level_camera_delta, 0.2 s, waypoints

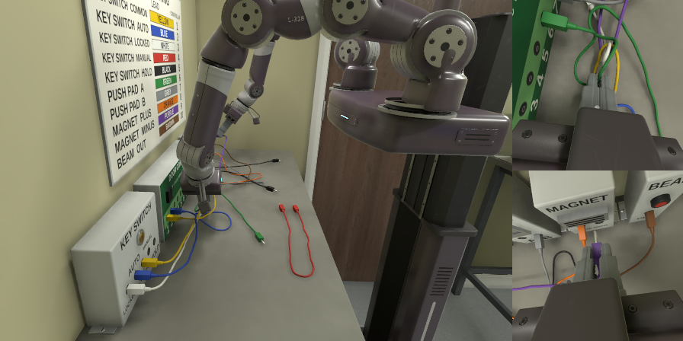R -134 292 1167, -58 81 -1, 1 2 100, 11. L -125 372 722, -2 82 58, 100 -1 5, 3. Base. Camera 419, 1 36 93, 100 -4 0

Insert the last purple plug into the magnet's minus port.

R500500500500500500489 L500500500500500500497 B500500500
